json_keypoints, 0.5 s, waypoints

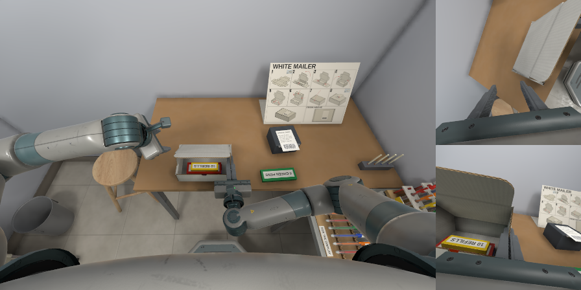R 500 -55 874, 98 1 -20, 1 -100 2, 2. L 517 200 991, 52 -5 -86, -75 -50 -43, 67. Base. Head -1 56. Camera 125 0 1538, 56 -1 -83, -1 -100 0
{"right": {"points": [382.3, -56.1, 897.9, 499.8, -44.4, 873.8, 500.0, -66.4, 874.2]}, "left": {"points": [455.5, 205.1, 1093.3, 484.8, 177.9, 972.2, 550.1, 221.2, 1009.2]}, "base": [0.0, 0.0, 0.000], "head": [-0.014, 0.974]}

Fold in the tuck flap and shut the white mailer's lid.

{"right": {"points": [382.8, -56.0, 897.9, 500.1, -45.1, 873.0, 500.4, -65.1, 873.4]}, "left": {"points": [501.9, 106.5, 1147.2, 462.4, 103.8, 1025.4, 551.8, 106.8, 1029.2]}, "base": [0.2, 0.0, 0.000]}
